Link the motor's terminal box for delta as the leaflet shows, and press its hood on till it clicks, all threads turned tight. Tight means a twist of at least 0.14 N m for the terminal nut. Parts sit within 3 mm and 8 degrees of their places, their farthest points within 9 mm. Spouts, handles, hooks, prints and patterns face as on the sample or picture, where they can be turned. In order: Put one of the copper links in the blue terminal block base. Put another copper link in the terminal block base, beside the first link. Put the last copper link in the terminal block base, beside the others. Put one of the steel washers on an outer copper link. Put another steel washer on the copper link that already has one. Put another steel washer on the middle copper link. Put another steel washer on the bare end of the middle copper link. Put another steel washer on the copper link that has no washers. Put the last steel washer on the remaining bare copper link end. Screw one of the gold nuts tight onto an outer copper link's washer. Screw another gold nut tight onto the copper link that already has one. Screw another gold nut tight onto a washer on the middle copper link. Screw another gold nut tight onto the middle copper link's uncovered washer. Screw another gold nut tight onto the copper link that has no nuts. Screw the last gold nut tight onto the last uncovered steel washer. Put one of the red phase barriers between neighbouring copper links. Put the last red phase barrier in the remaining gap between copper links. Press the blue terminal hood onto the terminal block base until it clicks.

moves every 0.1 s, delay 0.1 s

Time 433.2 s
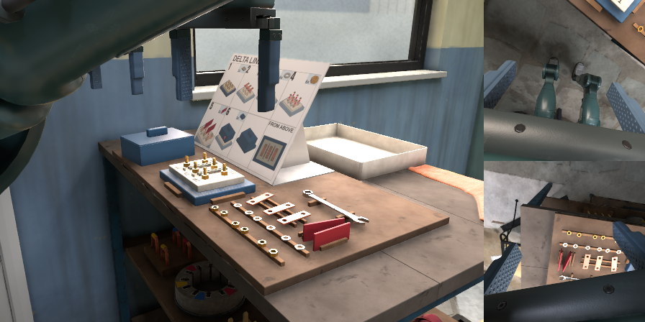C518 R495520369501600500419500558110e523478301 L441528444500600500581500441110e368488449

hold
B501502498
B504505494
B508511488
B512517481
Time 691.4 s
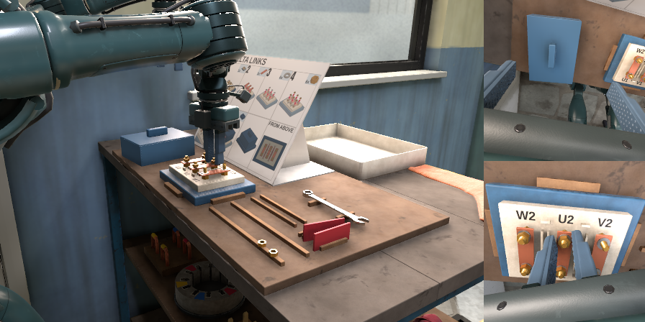C518 R484572472500600500588500452019e490502399 L452525526500600500553500415110e380492521

R500500500500447500500
R499500500500447500500
R500500500500448500500
R500500501500447500500
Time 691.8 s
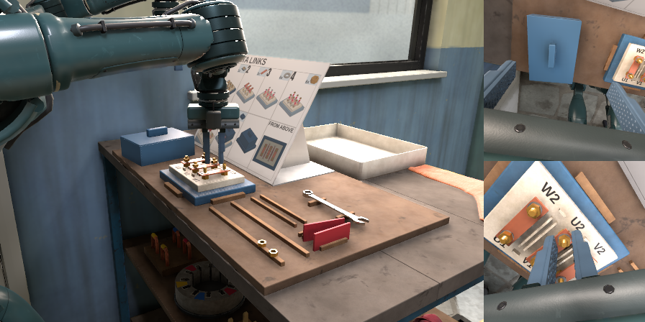C518 R484572472500600500596500527019e490503398 L452525526500600500553500415110e380492521

R500500500500448500500
R500500500500448500500
R500500500500448500500
R500500500500449500500
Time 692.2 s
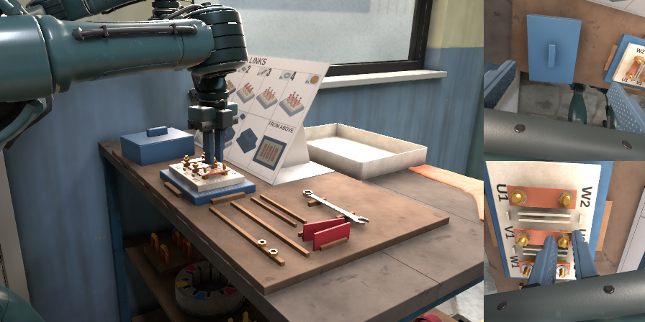C518 R484572472500600500552500585019e491505398 L452525526500600500553500415110e380492521

R500500500500458500500
R500500500500469500500
R500500500500484500500
R500500500500494500500
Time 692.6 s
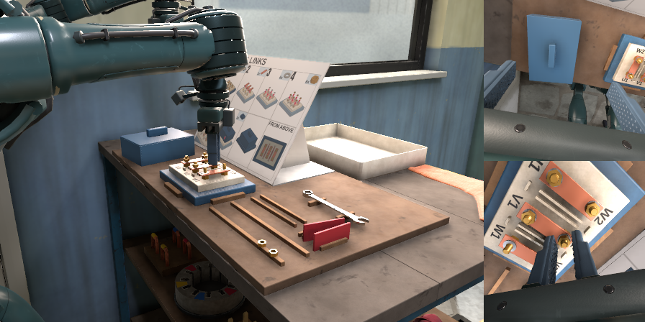C518 R484572472500600500508500600019e491506398 L452525526500600500553500415110e380492521

hold
R500500500500500500481
hold
hold
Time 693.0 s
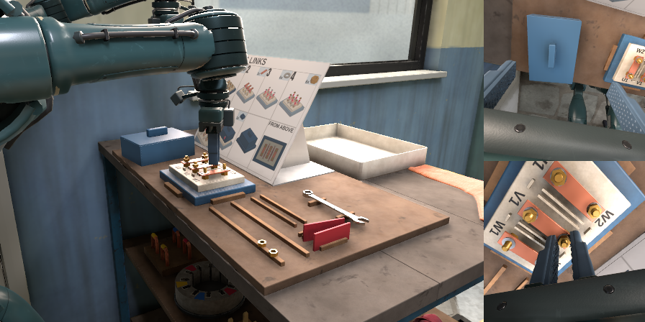C518 R484572472500600500507500600013e491506398 L452525526500600500553500415110e380492521

hold
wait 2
R500500500500510500500
R500500500500522500500
R500500500500536500500
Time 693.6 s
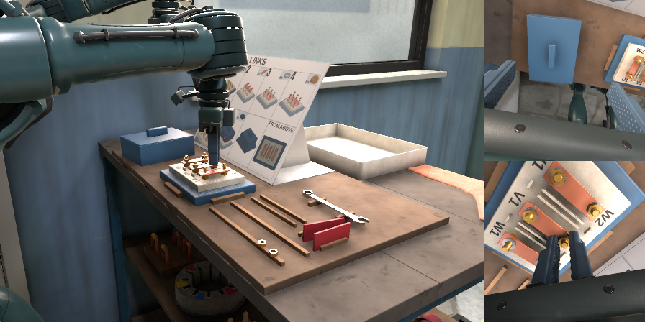C518 R484572472500600500517500599013e491505398 L452525526500600500553500415110e380492521

R500500500500547500500
R500500500500553500500e499495501
R500500500500554500500
R500500500500555500500
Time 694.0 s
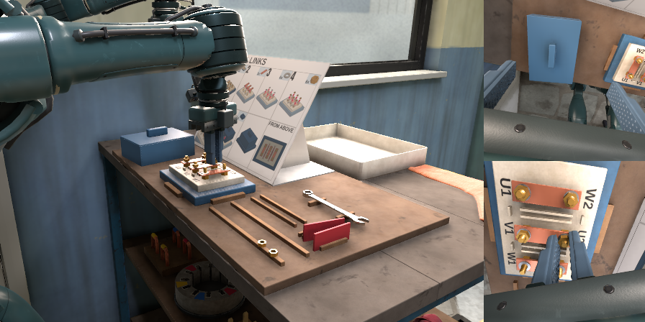C518 R484572472500600500574500567013e491504398 L452525526500600500553500415110e380492521

R500500500500555500500
R500500500500555500500
R500500500500555500500
R500500500500555500500
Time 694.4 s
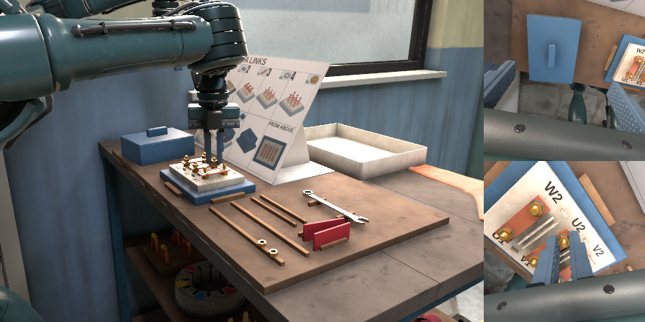C518 R484572472500600500600500494013e490503399 L452525526500600500553500415110e380492521

R500500500500553500500
R501500500500542500500
R501500500500530500500
R501500500500523500500e499495500
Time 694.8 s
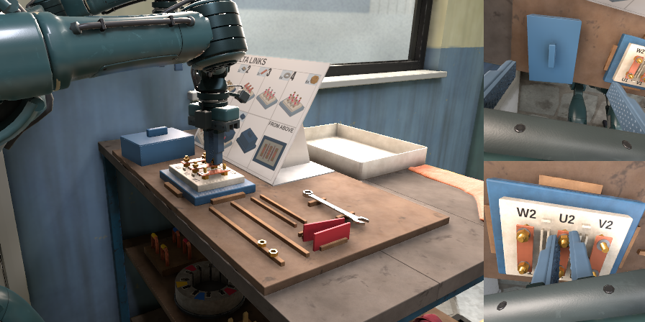C518 R484572472500600500574500433013e490502399 L452525526500600500553500415110e380492521

R501500500500521500500
R501500500500521500500
R501500500500522500500
R501500500500522500500
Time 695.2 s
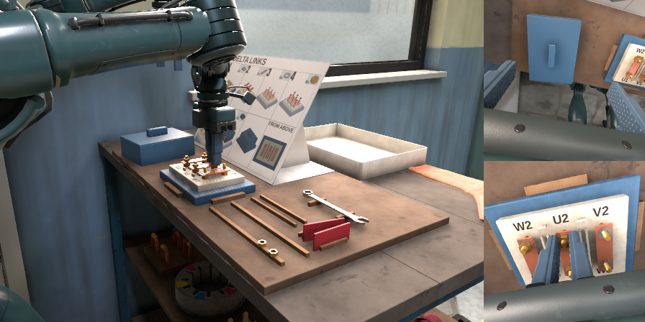C518 R484572472500600500550500413013e490500399 L452525526500600500553500415110e380492521

R501500500500521500500
R501500500500522500500
R501500500500521500500
R501500500500516500500
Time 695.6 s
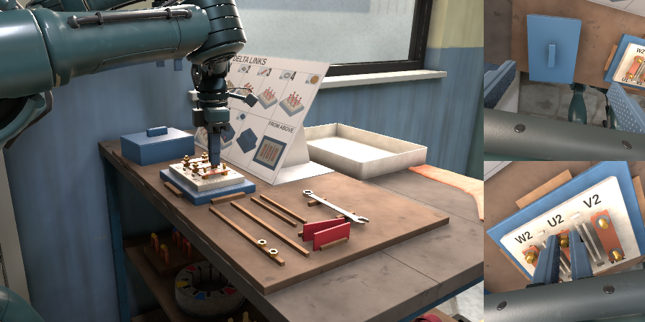C518 R484572472500600500521500402013e489500399 L452525526500600500553500415110e380492521

R500500500500494500500
hold
hold
hold
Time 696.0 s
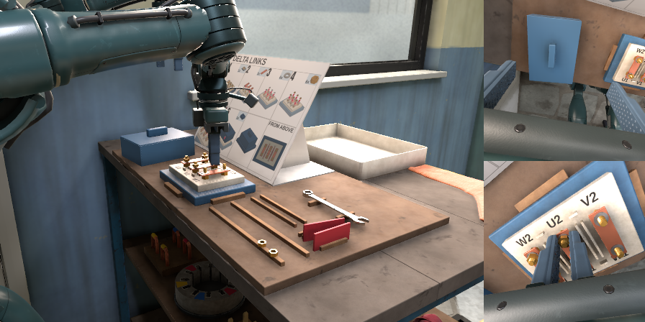C518 R484572472499600500522500402013e489500399 L452525526500600500553500415110e380492521

hold
R500500500500499500510
R500500500500499500506
hold
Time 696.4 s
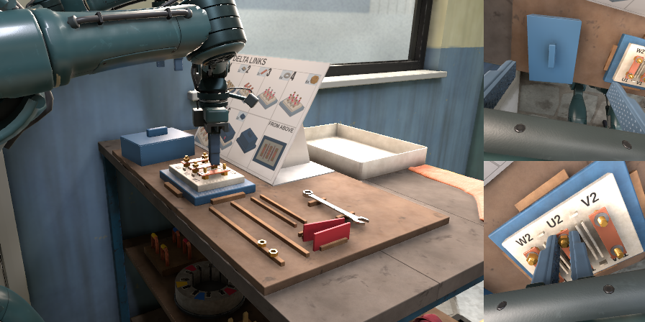C518 R484572472499600500523500403013e489500399 L452525526500600500553500415110e380492521

hold
R500498500
R500493500
R501488497500498500504
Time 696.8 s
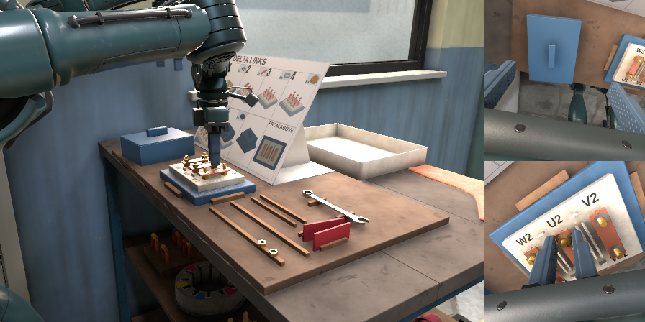C518 R484571472500600500523500403019e489499399 L452525526500600500553500415110e380492521

R502484492500494500500
R505484483500489500500
R509489471500486500500
R513496461500483500500
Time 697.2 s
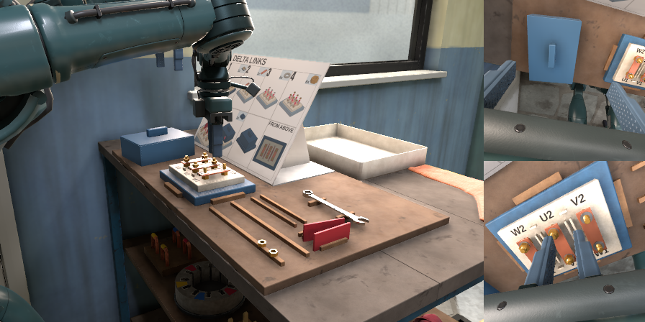C518 R486565467500600500534500406023e492496395 L452525526500600500553500415110e380492521

R514500456500482500500
R515502455500481500500
R514502455499481500500
R515503454499481500500
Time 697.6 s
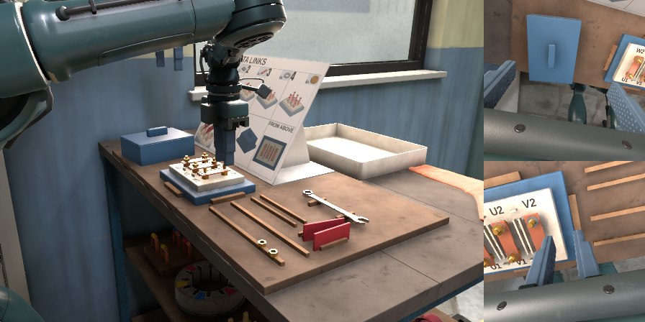C518 R492565449500600501558501418023e501493378 L452525526500600500553500415110e380492521

R514503455499482501500
R514502455500482501500
R514502455500481500500
R515502454499481500500e502499456
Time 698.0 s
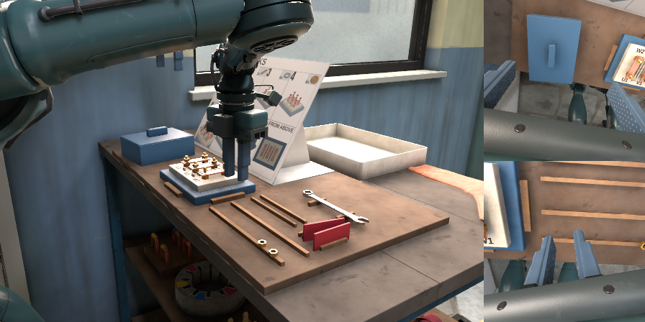C518 R499566427500600501580500440023e507494354 L452525526500600500553500415110e380492521

R514502455499481500500e499498457
R514502455500481500500
R514504456500481500500
R514506458499482500500
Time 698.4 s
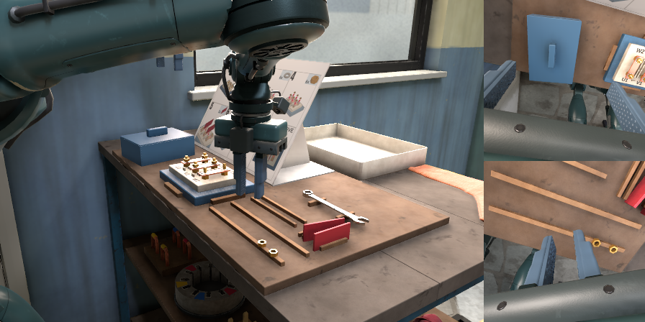C518 R506567409500600501593500464023e506494335 L452525526500600500553500415110e380492521

R512510464499484500500
R508514474500487500500
R504518485500489500500
R502517495500492500500
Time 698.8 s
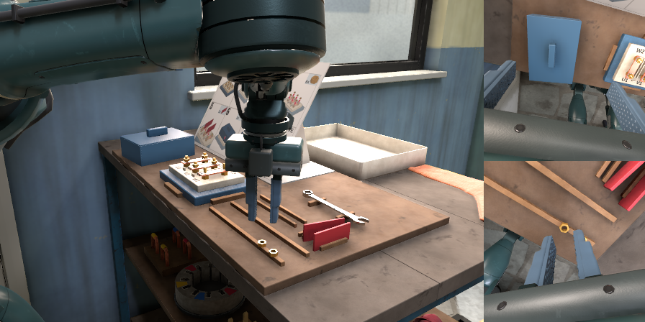C518 R509573397500600501599500484023e504498325 L452525526500600500553500415110e380492521

R501514499499495500500
R500508500
R500504500500499500500
hold
